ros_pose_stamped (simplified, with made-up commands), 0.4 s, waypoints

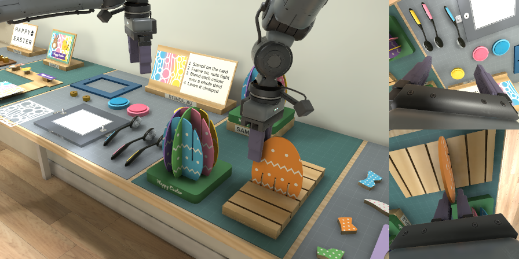R 403 -71 96, -5 -2 -100, -87 -50 5, 17. L 254 299 204, 0 0 -100, 0 100 0, 94. Base. Camera 14 -620 491, 36 81 -46, 92 -39 1
right_pose: {position: {x: 0.4032, y: -0.0705, z: 0.0959}, orientation: {x: 0.865, y: -0.501, z: -0.015, w: 0.021}}
right_gripper: {position: 0.0171}
left_pose: {position: {x: 0.2538, y: 0.2989, z: 0.2039}, orientation: {x: 0.000, y: -1.000, z: 0.000, w: 0.000}}
left_gripper: {position: 0.0940}
base: {forward: 0.0000, left: 0.0000, turn_left: 0.000}

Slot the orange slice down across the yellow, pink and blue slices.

right_pose: {position: {x: 0.4032, y: -0.0706, z: 0.0939}, orientation: {x: 0.865, y: -0.501, z: -0.014, w: 0.021}}
right_gripper: {position: 0.0001}
left_pose: {position: {x: 0.2539, y: 0.2987, z: 0.2039}, orientation: {x: 0.000, y: -1.000, z: 0.000, w: 0.000}}
base: {forward: 0.0000, left: -0.0001, turn_left: 0.000}
